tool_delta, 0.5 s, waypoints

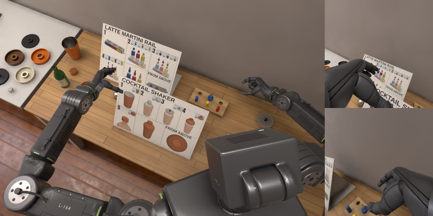R 362 1009 568, -75 65 12, 16 0 99, 26, tips 13 13 104, 13 66 105, 5 36 62, -9 34 55, -18 33 50. L -170 833 500, 72 64 27, 35 0 -94, 81, tips 13 10 103, 18 -89 104, 3 -90 105, -11 -90 102, -23 -88 86. Base. Camera 1243, 0 91 42, 100 0 0

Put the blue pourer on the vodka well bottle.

R445528584517493485501t499501500i499500500m500500500r500500499l500500499 L500500500500500500500t500500500l499500500 B500500500
